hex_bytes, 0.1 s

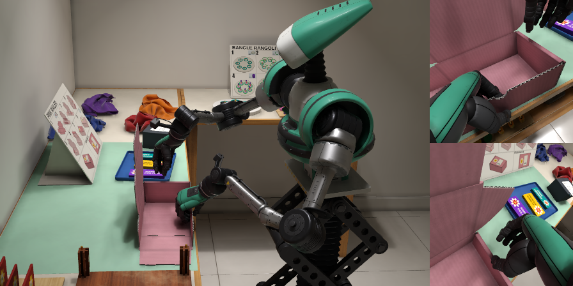R -156 775 1810, -8 97 -22, -53 15 83, 27, tips 15 27 124, 21 69 125, 4 69 125, -13 70 122, -28 72 109. L -57 864 1684, 1 92 40, 100 1 -4, 3, tips 16 -32 123, 21 -50 126, 5 -49 123, -12 -48 121, -28 -52 109. Base. Camera 1688, 1 35 94, 100 -3 0

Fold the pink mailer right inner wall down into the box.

7EC80F7F1800800800B0E8008008008008008008008008008008008008008008008048137EE8407F6820B4A7F98218068057947F68007B68067FB7AE8018067C2800800800800
